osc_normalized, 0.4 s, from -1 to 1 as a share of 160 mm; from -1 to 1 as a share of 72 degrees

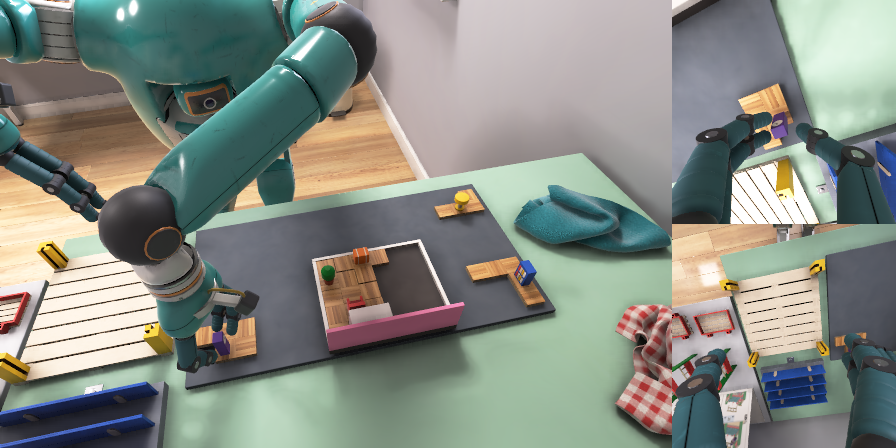R 510 -117 223, 0 0 -100, 0 100 0, 126, tips 0 -75 146, 12 74 147, -12 74 147. L 622 83 62, -1 0 -100, 96 -29 -1, 26, tips 0 22 145, 12 -21 147, -12 -22 146. Base. Camera 867 251 542, -68 1 -74, 7 100 -4

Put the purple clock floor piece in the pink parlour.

[0.000, 0.000, 0.000, 0.000, 0.000, 0.000, -1.00, 0.000, 0.000, 0.000, 0.000, 0.000, 0.000, 0.000, 0.000, 0.000, -0.002, 0.001, -0.099, 0.000, 0.000, 0.000, 0.90, 0.000, -0.061, -0.012, 0.000, 0.053, -0.011, 0.000, 0.051, -0.011, 0.000, 0.000, 0.000]
